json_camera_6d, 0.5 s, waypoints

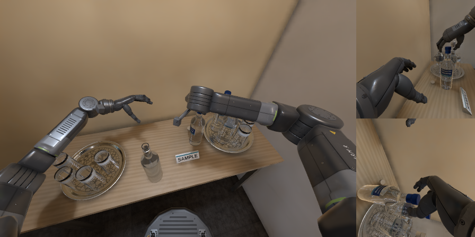R 98 -47 612, 50 34 80, -50 -64 58, 58, tips 15 12 124, 24 87 125, 6 84 125, -10 40 66, -21 39 59. L -166 -35 651, 69 50 52, -48 86 -18, 92, tips 15 7 124, 22 -100 125, 4 -101 126, -12 -100 121, -27 -99 105. Base. Head 0 47. Camera 699, 0 -67 -74
{"right": {"position": [0.098, -0.047, 0.612], "rotation": [-0.707, 0.692, 0.147, -0.504, -0.639, 0.581], "gripper": 0.058, "thumb": [0.015, 0.012, 0.124], "index": [0.024, 0.087, 0.125], "middle": [0.006, 0.084, 0.125], "ring": [-0.010, 0.040, 0.066], "little": [-0.021, 0.039, 0.059]}, "left": {"position": [-0.166, -0.035, 0.651], "rotation": [0.537, 0.130, -0.834, -0.485, 0.856, -0.179], "gripper": 0.092, "thumb": [0.015, 0.007, 0.124], "index": [0.022, -0.100, 0.125], "middle": [0.004, -0.101, 0.126], "ring": [-0.012, -0.100, 0.121], "little": [-0.027, -0.099, 0.105]}, "base": [0.000, 0.000, 0.000], "head": [-0.001, 0.821]}

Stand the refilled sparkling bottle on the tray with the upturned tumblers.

{"right": {"position": [0.098, -0.038, 0.621], "rotation": [-0.707, 0.691, 0.148, -0.504, -0.640, 0.580], "gripper": 0.039, "thumb": [0.016, 0.022, 0.123], "index": [0.023, 0.073, 0.124], "middle": [0.006, 0.073, 0.124], "ring": [-0.010, 0.040, 0.066], "little": [-0.022, 0.039, 0.059]}, "left": {"position": [-0.166, -0.035, 0.651], "rotation": [0.537, 0.130, -0.834, -0.485, 0.856, -0.179], "gripper": 0.093, "thumb": [0.015, 0.007, 0.124], "index": [0.021, -0.099, 0.125], "middle": [0.004, -0.101, 0.125], "ring": [-0.012, -0.100, 0.121], "little": [-0.028, -0.100, 0.104]}, "base": [0.000, 0.000, 0.000], "head": [0.000, 0.820]}
